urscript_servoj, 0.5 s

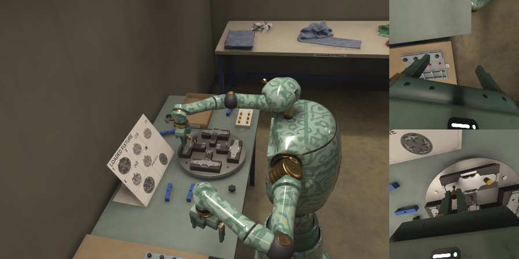R joints 89 19 -76 60 -143 117 0, 615 -159 945, -1 -1 -100, 0 -100 1, 13. L joints 132 94 -107 121 -133 133 -131, 341 451 1045, 0 0 -100, -94 34 0, 110. Torso joints 302. Base. Camera 105 1190 2126, 25 -76 -61, -97 -24 -9
servoj([1.5549, 0.3347, -1.3291, 1.0486, -2.4902, 2.0444, 0.0007]) # right
rq_move(226) # right
servoj([2.3076, 1.6489, -1.8716, 2.1163, -2.3148, 2.3178, -2.2858]) # left
rq_move(0) # left
set_torso([0.302])
set_base([0.000, 0.000, 0.0000])

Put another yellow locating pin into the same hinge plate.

servoj([1.5107, 0.3470, -1.3148, 1.0676, -2.4934, 1.9960, 0.0287]) # right
rq_move(255) # right
